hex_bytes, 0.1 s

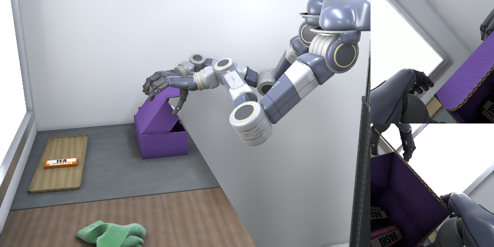R -123 456 1704, -53 78 -34, -52 -62 -59, 75, tips 16 2 125, 21 92 126, 4 91 125, -12 92 122, -27 91 109. L -84 419 1478, -56 83 1, 82 55 -16, 74, tips 16 -2 125, 21 -91 125, 4 -91 125, -13 -91 122, -28 -93 108. Base. Camera 610, -1 31 95, 100 3 0

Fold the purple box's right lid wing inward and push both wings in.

8008008008008008003BB7F782180B8008008007FF7F08007FF7BD8007FC7C081D7FF7616CE7587EB75339D800800800800800800800800800800800800800800800800800800
